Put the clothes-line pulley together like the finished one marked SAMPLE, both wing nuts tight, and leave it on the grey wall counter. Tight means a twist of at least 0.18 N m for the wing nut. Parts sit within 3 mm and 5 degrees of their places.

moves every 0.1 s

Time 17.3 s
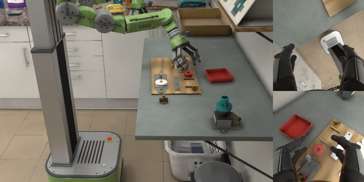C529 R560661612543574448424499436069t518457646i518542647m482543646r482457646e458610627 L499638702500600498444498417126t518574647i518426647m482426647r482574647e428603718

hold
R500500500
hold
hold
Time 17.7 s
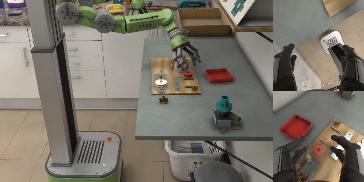C529 R560661612543574449424500435069t518457646i518542647m482543646r482457646e458610627 L499639702500600498444498417126t518574647i518426647m482426647r482574647e428603718

hold
hold
hold
R498507500t500503500i500497500m500497500r500503500
R498514499499500499500t500505500i500495500m500495500r500505500
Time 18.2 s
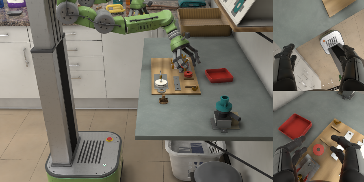C529 R560664612543574449424500435067t518459646i518541647m482541646r482458646e458611627 L499638702500600498444498417126t518574647i518426647m482426647r482574647e428603718

R499516499t500505500i500495500m500495500r500505500
R499515500t500505500i500495500m500495500r500505500
R499514500t500505500i500495500m500495500r500505500
R499512500t500501500i500499500m500499500r500501500
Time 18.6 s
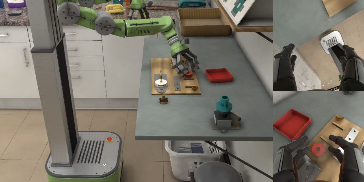C529 R560670612544573448424499435054t518465646i518535647m482535647r482464646e458613627 L499638702500600498444498417126t518574647i518426647m482426647r482574647e428603718

Rt500504499i500493499m500493499r500507499
R498501500t500502500i500498500m500498500r500502500
Rt500503500i500495500m500495500r500505500
Rt500500501i500501501m500501501r500499501
Rt500502500i500498500m500498500r500502500
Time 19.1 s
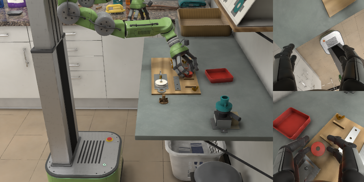C529 R560671612544573448424500435048t518468647i518532647m482532647r482468647e458614627 L499638702500600498444498417126t518574647i518426647m482426647r482574647e428603718

Rt500505500i500495500m500495500r500505500
Rr500505500
Rt500505500i500495500m500495500r500505500
Rt500505500i500495500m500495500r500505500
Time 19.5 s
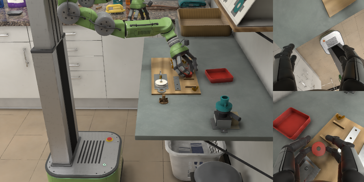C529 R560671612544573448424500435037t518474646i518526647m482528647r482472647e458614627 L499638702500600498444498417126t518574647i518426647m482426647r482574647e428603718

Rt500501499i500497499m500496499r500503499
Rt500503499i500493498m500492498r500508498
Rm500492498
Rm500492498r500508498
hold
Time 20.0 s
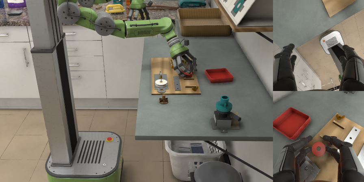C529 R560671612544573448424500435026t518477645i518519645m482527647r482473646e458614627 L499638702500600498444498417126t518574647i518426647m482426647r482574647e428603718

Rt500501500
hold
R499498500
R499489500
R497479499
R488472496
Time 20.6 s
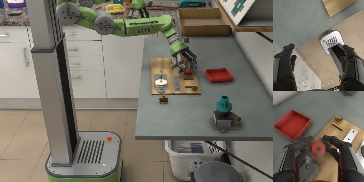C529 R560667612544573448424500435025t518478645i518519645m482527647r482473646e457613627 L499639702500600498444498417126t518574647i518426647m482426647r482574647e428603718

R478470493501499500500
R467474491
R460480488500499500500
R457487487500499501500
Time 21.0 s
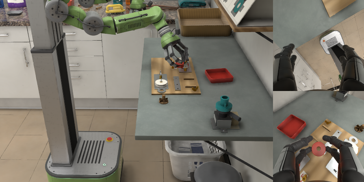C529 R547656609545574450425501434025t518478645i518519645m482527647r482473646e443612623 L499639702500600498444498417126t518574647i518426647m482426647r482574647e428603718

R456494487500499501500e457496488
R458501487499499500500e458497489
R464507489499499500500e463499490
R476513493
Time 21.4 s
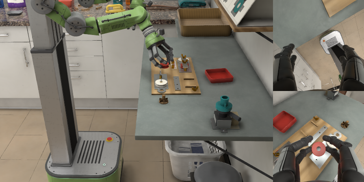C529 R529656604546574451427501432025t518478645i518519645m482527647r482473646e424611619 L499639702500600498444498417126t518574647i518426647m482426647r482574647e428603718

R488515497
R496511499
hold
hold
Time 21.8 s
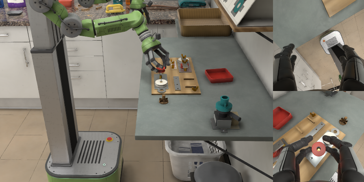C529 R526660603546574451427500432025t518478645i518519645m482527647r482473646e422612619 L499638702500600498444498417126t518574647i518426647m482426647r482574647e428603718

hold
hold
hold
hold
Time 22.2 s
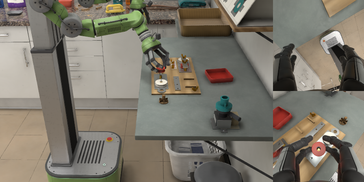C529 R526660603546574451427500432025t518478645i518519645m482527647r482473646e422612619 L499638702500600498444498417126t518574647i518426647m482426647r482574647e428603718

R498502500
R498504500
R499507500
R499508500
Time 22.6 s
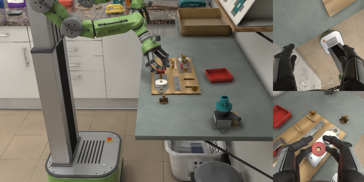C529 R526663603546574451427500432025t518478645i518519645m482527647r482473646e422612619 L499638702500600498444498417126t518574647i518426647m482426647r482574647e428603718

R499508500
R499508500
R499507500
R499506500
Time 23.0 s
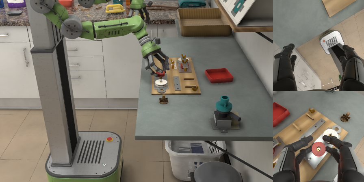C529 R526666603546574451427500432025t518478645i518519645m482527647r482473646e422613619 L499638702500600498444498417126t518574647i518426647m482426647r482574647e428603718

R499507500
R499508500
R499507500
R499506500
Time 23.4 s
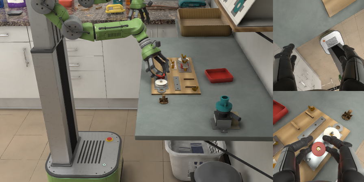C529 R526669604546574451427500432025t518478645i518519645m482527646r482473646e422614619 L499638702500600498444498417126t518574647i518426647m482426647r482574647e428603718

R499504500
R499502500
hold
hold
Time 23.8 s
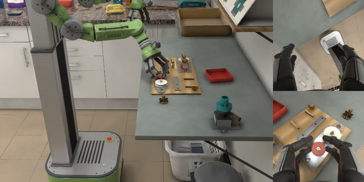C529 R526670604546574451427500432025t518478645i518519645m482527646r482473646e422615619 L499638702500600498444498417126t518574647i518426647m482426647r482574647e428603718

R499500500
hold
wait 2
Rt500497500i500503501m500496499r500504499
R499499500t500491501i500511502m500503500r500497500
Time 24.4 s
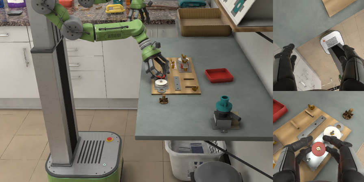C529 R526670604546574451427500432028t518476646i518520645m482527646r482473646e422615619 L499638702500600498444498417126t518574647i518426647m482426647r482574647e428603718

Rt500487501i500516501m500508500r500492500
Ri500514501m500509500r500491500
hold
Rt500498500r500497500
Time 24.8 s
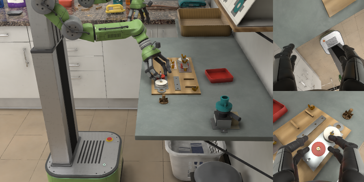C529 R526670604546574451427500432055t518464646i518536647m482536646r482464646e422615619 L499638702500600498444498417126t518574647i518426647m482426647r482574647e428603718

Rm500501500
R499499500
R499498500
R499496500
R499493500
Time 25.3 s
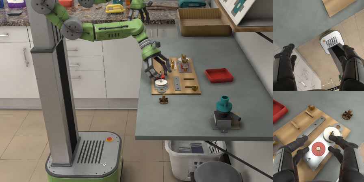C529 R526669604546574451427500432056t518464646i518536647m482536646r482464646e422615619 L499638702500600498444498417126t518574647i518426647m482426647r482574647e428603718

R499490500
R500483501500499500500
R501477503500497501500
R505476513501490502500
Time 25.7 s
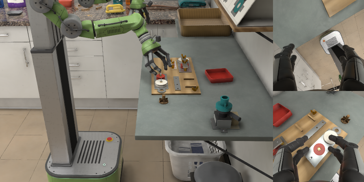C529 R527661605547575453430500429056t518464646i518536647m482536646r482464646e421613619 L499638702500600498444498417126t518574647i518426647m482426647r482574647e428603718

R512476526502482503500
R516482533502477503500
R518488536502474502500
R518494537501473501500
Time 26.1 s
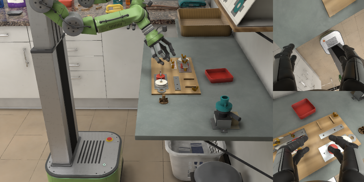C529 R535655620557578474459499409056t518464646i518536647m482536646r482464646e423610619 L499638702500600498444498417126t518574647i518426647m482426647r482574647e428603718

R518498537501473500500
R517504536501473499500
R516509534501475498500
R511514524501482498500
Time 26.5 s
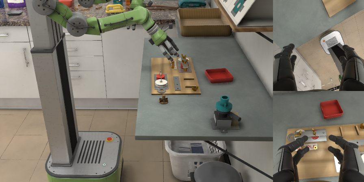C529 R543657635564577496495500400056t518464646i518536647m482536646r482464646e428611620 L499638702500600498444498417126t518574647i518426647m482426647r482574647e428603718

R505517512501490498500
R501512504
R500504501
hold
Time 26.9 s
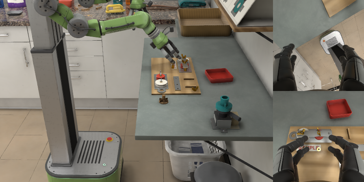C529 R544662637565576500500500400056t518464646i518536647m482536646r482464646e428613620 L499638702500600498444498417126t518574647i518426647m482426647r482574647e428603718

hold
hold
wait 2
R499503499t500505500i500494500m500495500r500505500
R499507499t500511500i500489500m500489500r500511500
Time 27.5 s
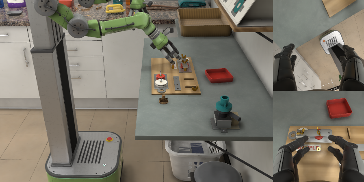C529 R544663637565576500500500400050t518467647i518533647m482533647r482466646e428613620 L499638702500600498444498417126t518574647i518426647m482426647r482574647e428603718

R499508500t500512500i500488500m500488500r500512500
R499508500t500511500i500489500m500489500r500512500
R499508500t500503499i500494499m500495499r500504499
R499507500t500501500i500498500m500499500r500501500
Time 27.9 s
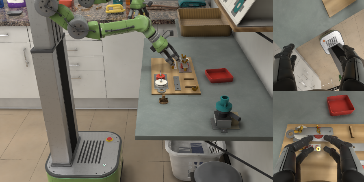C529 R544667637565576500500500400028t518478646i518522646m482522646r482478646e428614620 L499638702500600498444498417126t518574647i518426647m482426647r482574647e428603718

R499506500t500501500i500498500m500499500r500501500
R499507500t500506499i500492498m500492498r500508498
R499507500t500501500i500499500m500499500r500501500
R499506500t500501500i500497499m500498500r500502500
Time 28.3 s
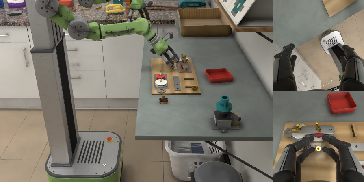C529 R544670637565576500500500400021t518481646i518518646m482519646r482481645e429615620 L499638702500600498444498417126t518574647i518426647m482426647r482574647e428603718

R499505500t500499501i500503501m500502501r500498501
R499505500
R499503500
hold
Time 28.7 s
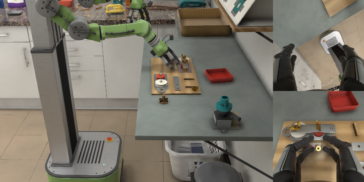C529 R544672637565576500500500400024t518480647i518520647m482520646r482480646e429616620 L499638702500600498444498417126t518574647i518426647m482426647r482574647e428603718

hold
Rt500505500i500495500m500496500r500504500
Rr500509500
Rt500505500i500495500m500496500r500506500
Rt500505500i500495500m500496500r500504500
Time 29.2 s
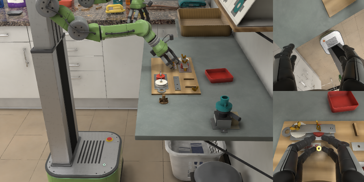C529 R544672637565576500500500400013t518486647i518515647m482516646r482486646e429616620 L499638702500600498444498417126t518574647i518426647m482426647r482574647e428603718

Ri500495500m500496500r500503500
Rm500496500
Rt500502499i500497499m500497499r500503499
Rt500504498i500495497m500493497r500507497
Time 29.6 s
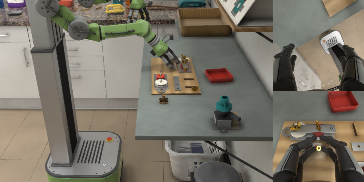C529 R544672637565576500500500400005t518490646i518510646m482514647r482487647e429616620 L499638702500600498444498417126t518574647i518426647m482426647r482574647e428603718

R499494499t500500501i500500501m500496500r500503500
R498484499500502501500t500499501i500501501m500496500
R494476495501511503500t500498501m500495500r500503500
R487473488502525507500i500501500r500504499
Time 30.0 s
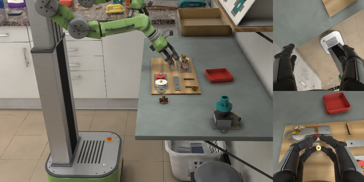C529 R542664635562578494488501401005t518489647i518510647m482513648r482487648e429614620 L499639702500600498444498417126t518574647i518426647m482426647r482574647e428603718

R482476482502536509500m500495499r500505499
R481483480501543507500m500494498
R481489479499545505500r500506498
R480494479497546502500
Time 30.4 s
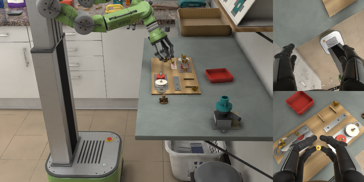C529 R533658626541583462432500427006t518489647i518511647m482513648r482487648e434610623 L499638702500600498444498417126t518574647i518426647m482426647r482574647e428603718

R480498479495546499500m500494497r500507497
R480503478493545497500m500493497
R483508482492536496500r500507497
R489513489494523497500m500493497e515496507 Le500501500
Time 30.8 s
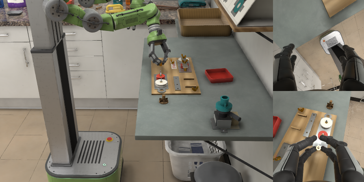C529 R525660617515577438403500476006t518489647i518511647m482513647r482487647e443609627 L499639702500600498444498417126t518574647i518426647m482426647r482574647e428603718

R494513495497511499500m500492497r500508497
R497506498498504500500
Rm500492497
Rr500509496
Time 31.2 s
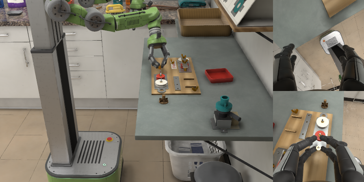C529 R524663616511576436402500482006t518489647i518511647m482512647r482487647e446608628 L499638702500600498444498417126t518574647i518426647m482426647r482574647e428603718

Rm500491496
hold
Rr500510496
hold
Rm500490496
hold
Rr500511496
hold
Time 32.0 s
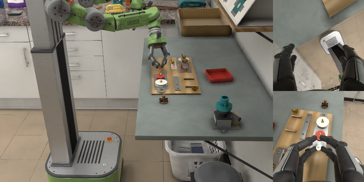C529 R524663616511576436402500482006t518489647i518511647m482512647r482488647e446608628 L499638702500600498444498417126t518574647i518426647m482426647r482574647e428603718

R499500498m500489496
R500500496r500512496
R501501495
R501501494r500512495
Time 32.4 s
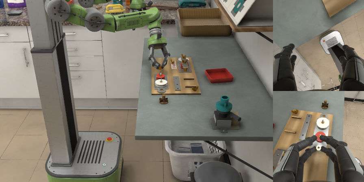C529 R525663615511576436402499482006t518489647i518511647m482512647r482488647e446609628 L499638702500600498444498417126t518574647i518426647m482426647r482574647e428603718

R500501494m500488495r500512495
R500500496
R500501498r500512495
R499502500m500487495r500513495
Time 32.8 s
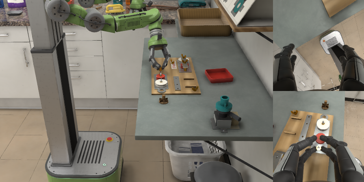C529 R525664613511576436402499482006t518489647i518511647m482512647r482488647e446609627 L499638702500600498444498417126t518574647i518426647m482426647r482574647e428603718

R499502500
R499503500r500513494
R499505500m500486495
R499506500m500486494
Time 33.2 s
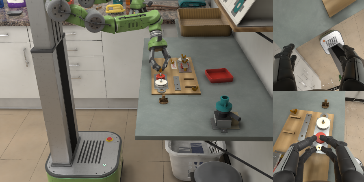C529 R525666613511576436402500482006t518489647i518511647m482512647r482488647e446610627 L499638702500600498444498417126t518574647i518426647m482426647r482574647e428603718

R499507500
R499508499r500514494
R499508499
R499507500m500485494
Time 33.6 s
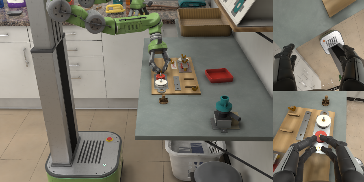C529 R525669613511576436402499482006t518489647i518511647m482512647r482488647e446611627 L499638702500600498444498417126t518574647i518426647m482426647r482574647e428603718

R499505500
R499503499
hold
Rr500515494
Rm500484493
Rr500515493
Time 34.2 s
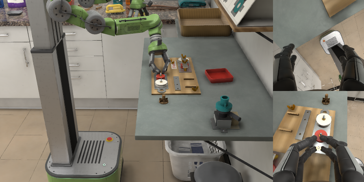C529 R525671613511576436402500482006t518489647i518511647m482512647r482488647e446612627 L499639702500600498444498417126t518574647i518426647m482426647r482574647e428603718

hold
Rt500495500i500505500m500490494r500509494
Rt500489500i500511500m500497495r500503495
Rt500489500i500511500m500500496r500500496
Rm500502497r500498497
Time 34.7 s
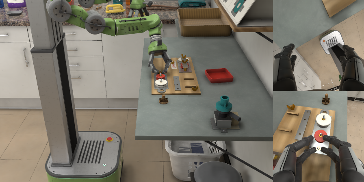C529 R525671613511576436402499482026t518478647i518521647m482513644r482486644e446612627 L499638702500600498444498417126t518574647i518426647m482426647r482574647e428603718

Rm500503499r500497499
Rm500505500r500496500
R499498501m500507503r500494503
R499497500m500507503r500493503
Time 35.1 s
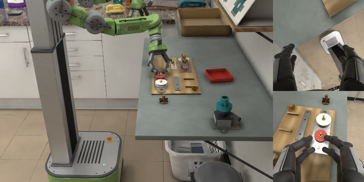C529 R525670613511576436402500482030t518477647i518523647m482519645r482481645e446611627 L499638702500600498444498417126t518574647i518426647m482426647r482574647e428603718

R499495500m500505503r500495503
R499491500
R499485500
R499478499
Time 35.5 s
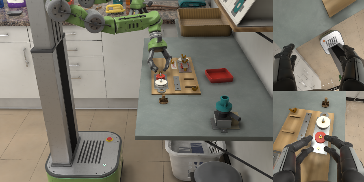C529 R525665613512576436402500482030t518477647i518523647m482523647r482477647e446610627 L499639702500600498444498417126t518574647i518426647m482426647r482574647e428603718

R499475499
R499475500
R499481500
hold
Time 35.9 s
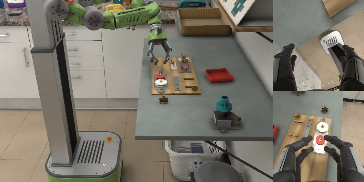C529 R525656613512576436402500482030t518477647i518523647m482523647r482477647e445607627 L499638702500600498444498417126t518574647i518426647m482426647r482574647e428603718

R499498500500500500500
hold
hold
Rt500497501i500503501m500503501r500497501
Rt500485504i500515504m500515504r500485504
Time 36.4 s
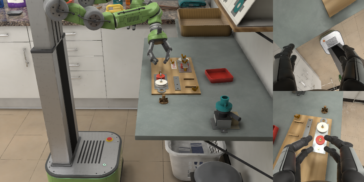C529 R525656613512576436402500482034t518475648i518525647m482525647r482475647e445606627 L499638702500600498444498417126t518574647i518426647m482426647r482574647e428603718

Rt500470504i500533504m500533504r500467504
Rt500457499i500543499m500543499r500457499
Ri500536496m500536496r500464496
Rt500480495
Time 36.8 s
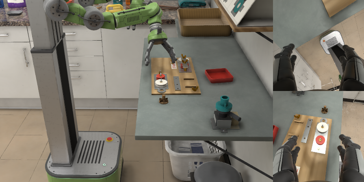C529 R525656613512576436402500482123t518431648i518570648m482570648r482430648e445606627 L499638702500600498444498417126t518574647i518426647m482426647r482574647e428603718

hold
Rm500502499r500498499
Rt500499500
R503501498503501500500t500510501i500496500m500496500r500504500
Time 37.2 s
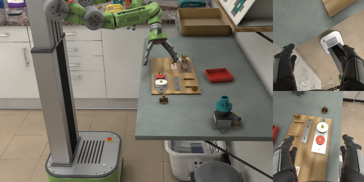C529 R525657613511576436402500482126t518426647i518574647m482573647r482427647e445606627 L499638702500600498444498417126t518574647i518426647m482426647r482574647e428603718

R512505494509502500500t500514501i500490500m500490500r500510500
R519507490515504501500t500511500i500489500m500489500r500511500
R520506488520505501500t500507499i500490499m500490499r500510499
R520505488523505501500t500504499i500490499m500490499r500510499
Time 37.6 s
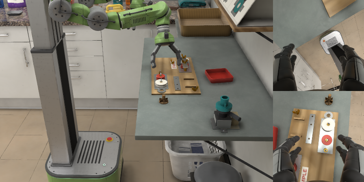C529 R533660609507590456401503489103t518441647i518560647m482560647r482440647e451606625 L499639702500600498444498417126t518574647i518426647m482426647r482574647e428603718

R520504489524506502500t500504499i500490499m500490499r500511499
R518505489524506502500t500505500i500489500m500489500r500512500
R518507490523506503500t500507500i500488498m500488498r500513497
R515510491521506503500t500508501i500487494m500487494r500513493
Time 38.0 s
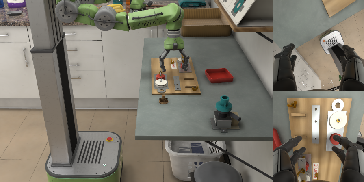C529 R541663606501599489400501499081t518448647i518545645m482545645r482456645e462605618 L499638702500600498444498417126t518574647i518426647m482426647r482574647e428603718

R510514493515504502500t500508500i500487488m500487488r500513487
R505516496508502500500t500508498i500487487m500488487r500512488
R501509500t500508494i500489491m500489491r500510492
Rt500508490i500491495m500491495r500508496
